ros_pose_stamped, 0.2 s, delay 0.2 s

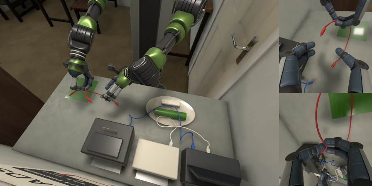R 471 -117 128, 33 15 -93, -94 0 -33, 0, tips 0 -8 129, 12 5 131, -12 5 131. L 449 -7 142, 48 -60 -64, -87 -42 -26, 52, tips 0 35 146, 12 -34 146, -12 -34 147. Base. Camera 701 259 635, -51 -21 -83, -39 92 0
right_pose: {position: {x: 0.4714, y: -0.1174, z: 0.1276}, orientation: {x: -0.702, y: 0.688, z: -0.069, w: 0.171}}
right_gripper: {position: 0.0000}
right_thumb: {thumb_x: 0.0000, thumb_y: -0.0079, thumb_z: 0.1292}
right_index: {index_x: 0.0115, index_y: 0.0049, index_z: 0.1306}
right_middle: {middle_x: -0.0115, middle_y: 0.0052, middle_z: 0.1309}
left_pose: {position: {x: 0.4495, y: -0.0072, z: 0.1418}, orientation: {x: 0.735, y: -0.528, z: 0.410, w: 0.116}}
left_gripper: {position: 0.0516}
left_thumb: {thumb_x: 0.0000, thumb_y: 0.0348, thumb_z: 0.1457}
left_index: {index_x: 0.0115, index_y: -0.0339, index_z: 0.1465}
left_middle: {middle_x: -0.0115, middle_y: -0.0339, middle_z: 0.1466}
base: {forward: 0.0000, left: 0.0000, turn_left: 0.000}

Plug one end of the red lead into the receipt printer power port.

right_pose: {position: {x: 0.4457, y: -0.1138, z: 0.1551}, orientation: {x: -0.641, y: 0.748, z: 0.061, w: 0.161}}
right_thumb: {thumb_x: 0.0000, thumb_y: -0.0022, thumb_z: 0.1260}
right_index: {index_x: 0.0115, index_y: 0.0011, index_z: 0.1284}
right_middle: {middle_x: -0.0115, middle_y: 0.0011, middle_z: 0.1285}
left_pose: {position: {x: 0.4464, y: -0.0126, z: 0.1753}, orientation: {x: 0.632, y: -0.659, z: 0.409, w: -0.001}}
left_thumb: {thumb_x: 0.0000, thumb_y: 0.0353, thumb_z: 0.1457}
left_index: {index_x: 0.0115, index_y: -0.0340, index_z: 0.1464}
left_middle: {middle_x: -0.0115, middle_y: -0.0340, middle_z: 0.1465}
base: {forward: 0.0001, left: 0.0001, turn_left: 0.000}
